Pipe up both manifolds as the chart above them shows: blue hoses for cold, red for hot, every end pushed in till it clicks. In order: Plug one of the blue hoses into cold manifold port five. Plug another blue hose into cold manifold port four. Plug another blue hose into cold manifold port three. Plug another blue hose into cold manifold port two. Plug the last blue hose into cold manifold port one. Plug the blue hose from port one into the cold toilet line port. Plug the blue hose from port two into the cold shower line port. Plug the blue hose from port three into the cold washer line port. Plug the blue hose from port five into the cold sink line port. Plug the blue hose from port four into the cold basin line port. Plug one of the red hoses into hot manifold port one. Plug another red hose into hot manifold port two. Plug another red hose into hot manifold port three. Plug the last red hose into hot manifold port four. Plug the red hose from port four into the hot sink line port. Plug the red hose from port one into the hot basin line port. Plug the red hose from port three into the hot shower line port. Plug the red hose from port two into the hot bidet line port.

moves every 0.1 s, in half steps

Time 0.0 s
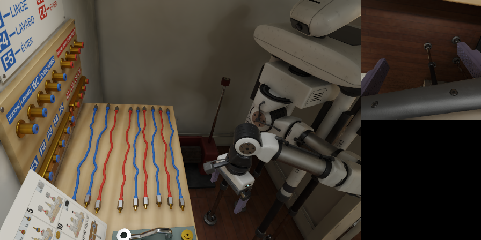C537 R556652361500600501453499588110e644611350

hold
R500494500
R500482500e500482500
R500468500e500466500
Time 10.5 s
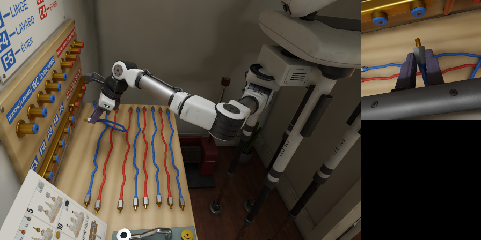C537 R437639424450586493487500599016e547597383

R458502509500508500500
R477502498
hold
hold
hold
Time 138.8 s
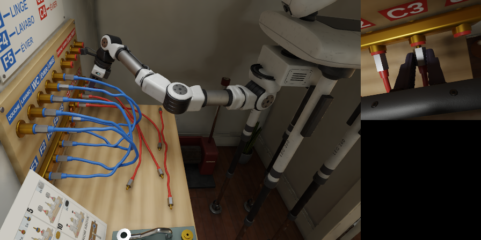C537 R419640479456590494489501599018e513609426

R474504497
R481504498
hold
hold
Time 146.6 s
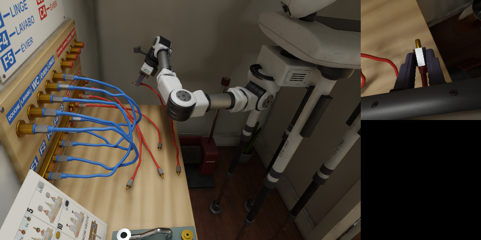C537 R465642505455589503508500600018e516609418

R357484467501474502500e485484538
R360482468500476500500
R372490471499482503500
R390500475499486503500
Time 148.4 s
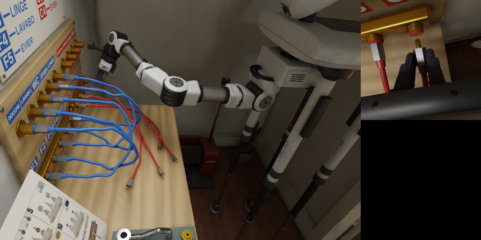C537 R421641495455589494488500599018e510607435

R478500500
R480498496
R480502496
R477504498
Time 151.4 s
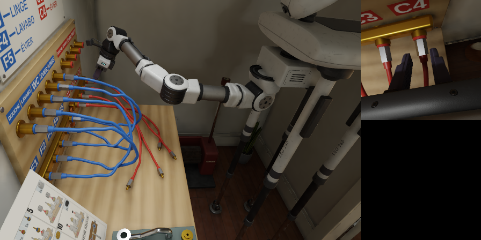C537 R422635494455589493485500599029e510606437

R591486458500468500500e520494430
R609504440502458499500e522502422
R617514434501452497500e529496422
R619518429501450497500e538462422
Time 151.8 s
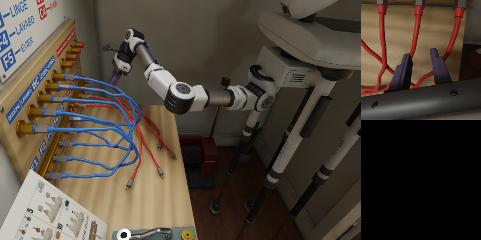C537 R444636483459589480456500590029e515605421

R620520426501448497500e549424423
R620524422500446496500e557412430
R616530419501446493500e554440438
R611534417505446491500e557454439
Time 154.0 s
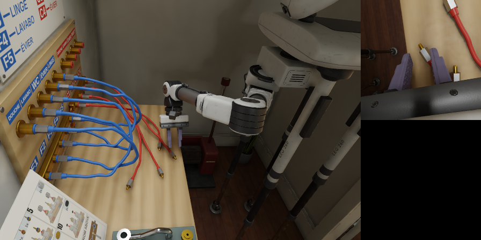C537 R518666425515588455402507480029e558589379

R489544505502492486500
R494548501503492488500e472512511
R502542495e484492512
R503530492499500498471e493488508
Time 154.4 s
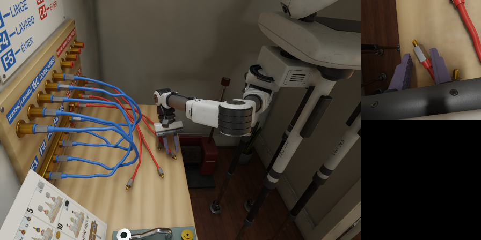C537 R516674425525587458404516476029e552592382

R504516494500500500500e499498503
Re502498499
hold
hold
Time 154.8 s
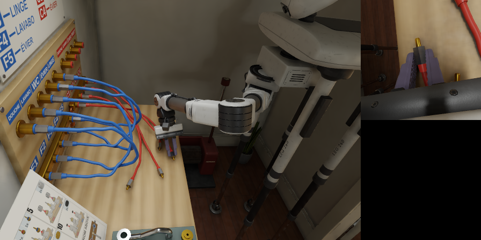C537 R517677424525587458404516476016e552591382

hold
hold
hold
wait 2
R494482510500502500500
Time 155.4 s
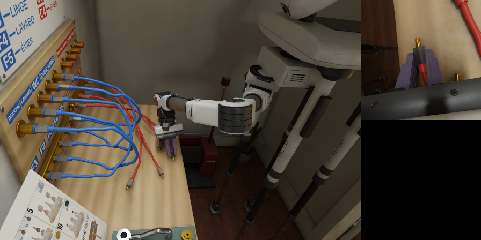C537 R517677424525587458404516476016e552591382

R485462520503506501500
R470440535504520503500
R456428548504534505500
R445426556504548505500
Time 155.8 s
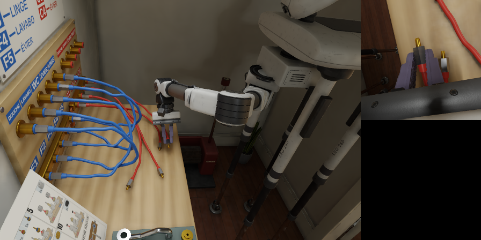C537 R510664432515589456401514493016e550586385

R439434558506556504500e475468532
R434438561506560504500e475470532
R431436560506562504500e480476527
R425432561504562505500e478480528
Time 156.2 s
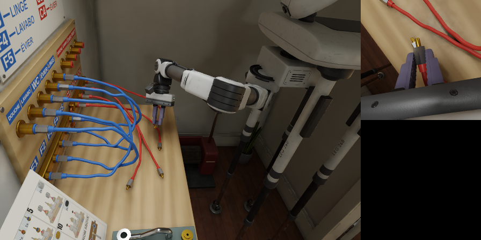C537 R496651444494591458407511536016e544580391

R421426563504562505500e477482531
R415420563503558505500e476482534
R412418562501556506500e476484534
R410418562501552506500e465508533
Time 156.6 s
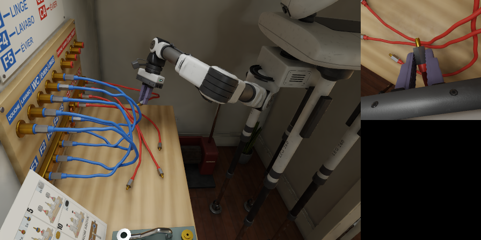C537 R478634457475591466430507571016e539577398

R408416558501550506500e460516533
R409418555500546509500
R408416553500544509500
R409416555500544509500
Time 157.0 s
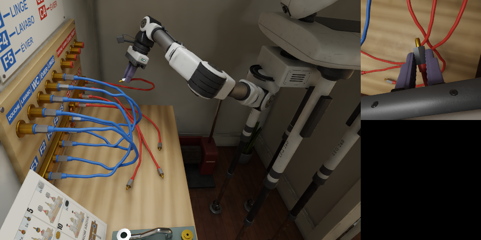C537 R459617469462589477456504590016e532578406

R407416556502544508500e465504548
R407420552503542510500e461514552
R406428545503538507500e464510558
R408446531503528505500e470504557
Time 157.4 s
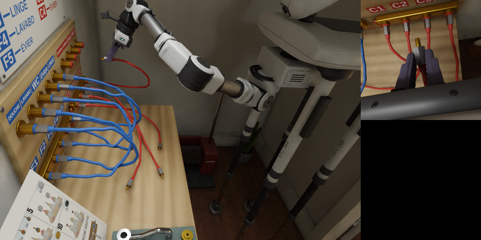C537 R442603478453588490481501598016e524579417

R415464517502516504500e474498557
R432482506500508504500e482500545
R453492499e486502531
R476498496e494500514
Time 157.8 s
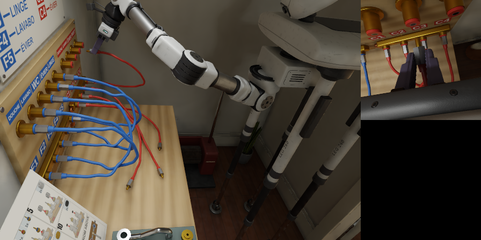C537 R427597480451587494489500599016e519579427

hold
hold
R500500500
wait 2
R488502497
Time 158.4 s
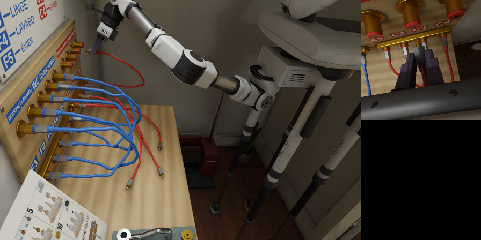C537 R427597480450587494489500599016e519579428

R475502494
R471502494
R477500498500500500500
R481500498
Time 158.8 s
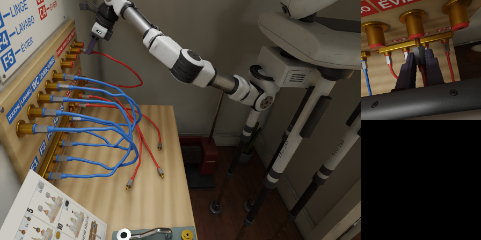C537 R421598479451587494489500599016e518580431

R483502497
R479504497
R477504498
R477506498
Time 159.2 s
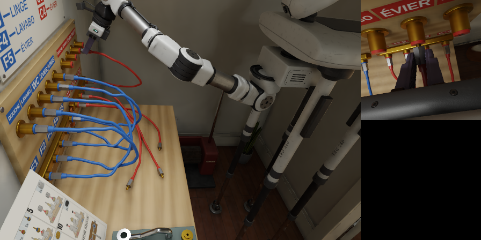C537 R420598479452588494489500599016e516580435

R474506497
hold
hold
R493504499
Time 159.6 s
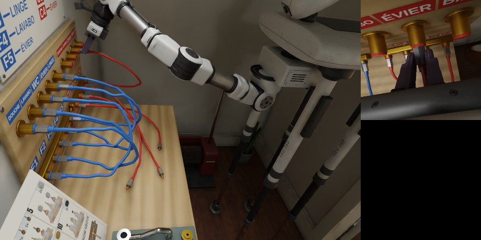C537 R418598479453588494488500599016e516580436

R502502499
R504502500
hold
hold
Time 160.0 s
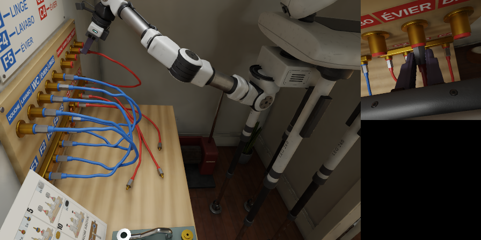C537 R419598479450587494489500599016e517580433

R500500500500500500500
hold
hold
hold
R502500499500500500513
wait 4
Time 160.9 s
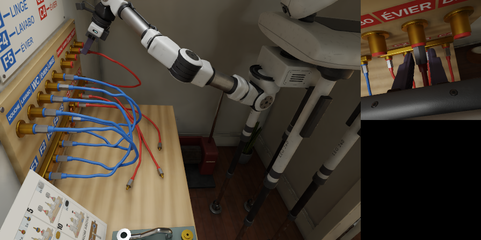C537 R419598479450587494489500599029e517581433

hold
R501498502
R510484502
R521468498499498498500
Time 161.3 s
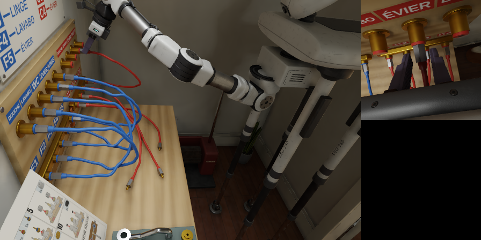C537 R420596479450587494489500599029e517580433

R543470479500494500500
R563484452501488502500
R580510426501482502500e544496394
R590534414500476500500e551502391
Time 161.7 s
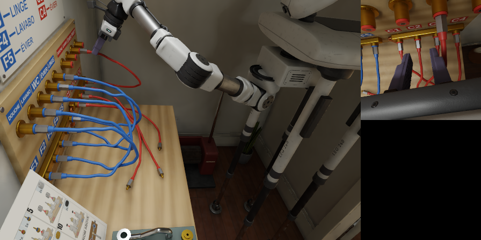C537 R434594468450586489479500598029e523578420

R591562422501468497500e550516400
R588584438502460495500e540524423
R581602452503454492500e529528441
R578610460503452492500e520532455
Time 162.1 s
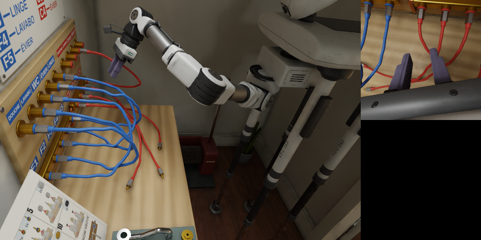C537 R451611456457588477452500588029e532582403

R578612464505452491500e517538461
R578614464506450490500e516542464
R576612465507450492500e523524464
R577612467505450493500e525512468
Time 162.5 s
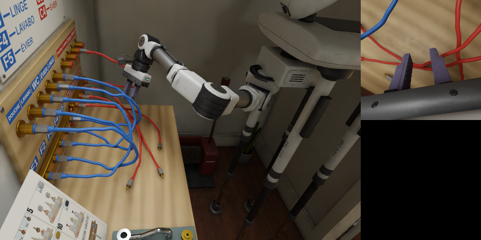C537 R467635449471590468425499566029e536589395

R583608469505450493500e524516471
R588604471505448496500e524520471
R599582479500444500500e521494483
R610558489494442501500e512482497
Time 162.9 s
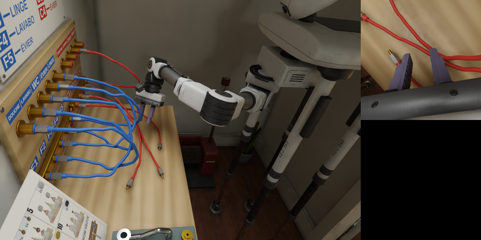C537 R487654444487591461405500533029e541590390

R607544495488444503500e500490504
R593546495486452503500e490506507
R559544494489466501500e487512506
R528540493493482499500e487502511
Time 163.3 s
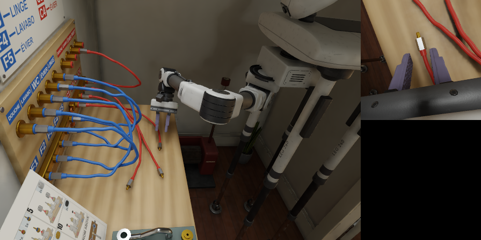C537 R503663443498587451400500503029e540590391

R508526494e495492507
hold
hold
hold
hold
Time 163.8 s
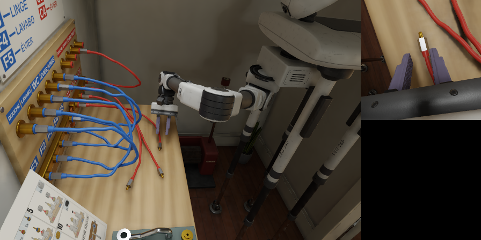C537 R504665442500587450400501502029e540589392

hold
hold
R498498501
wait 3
R498518492500502500500
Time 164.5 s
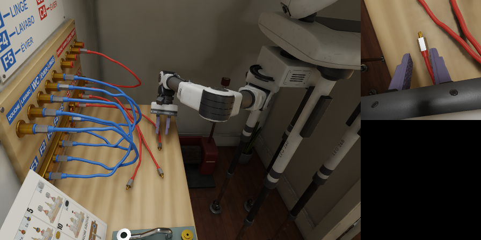C537 R504665442500587450400501502029e540589392

R499536485
R498550479501504502500
R498552477499504503500
R498544479
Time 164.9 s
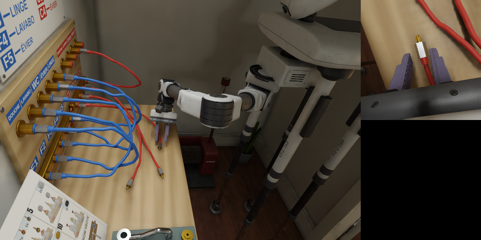C537 R503674438498587450400500505029e540594389

R499534485500500500471
R498518492e503500496
Re499496503
hold
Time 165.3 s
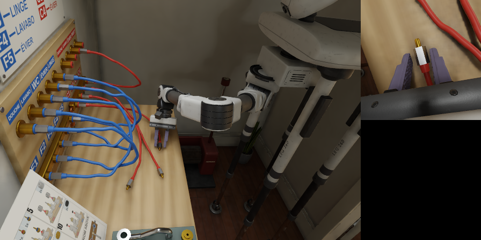C537 R503678436498587450400500504025e541595389

hold
hold
hold
hold
R498480510500502500500
